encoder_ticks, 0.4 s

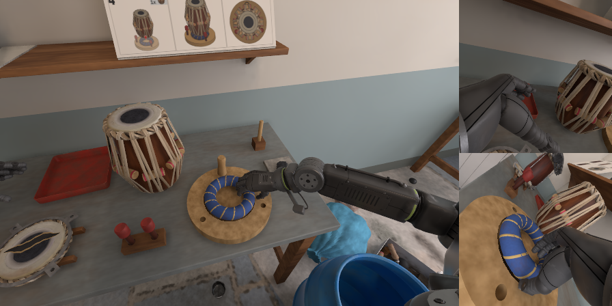R joints 35 66 -53 119 80 -34 -35, 459 -165 777, 30 16 -94, 32 91 26, 47, tips 13 10 104, 17 69 106, 3 69 105, -10 69 102, -23 71 92. L joints -1 74 12 100 112 -50 26, 507 372 947, 14 -81 -57, -99 -17 0, 81, tips 12 11 103, 18 -87 105, 3 -89 106, -11 -90 102, -23 -88 86. Torso joints 604. Base. Head -14 43. Camera 133 -20 1280, 71 -18 -68, -24 -97 0
2441,2797,1442,3402,2961,1660,1650,47,13,10,104,17,69,106,3,69,105,-10,69,102,-23,71,92,2037,2885,2180,3181,3326,1475,2340,81,12,11,103,18,-87,105,3,-89,106,-11,-90,102,-23,-88,86,604,0,0,2048,1888,2536

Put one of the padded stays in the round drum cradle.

2524,2705,1454,3495,2772,1487,1965,48,13,9,104,17,69,106,3,70,105,-10,70,102,-23,72,92,2039,2885,2178,3180,3326,1475,2340,81,12,11,104,18,-89,105,3,-89,106,-11,-90,102,-23,-88,86,604,0,0,2048,1888,2535
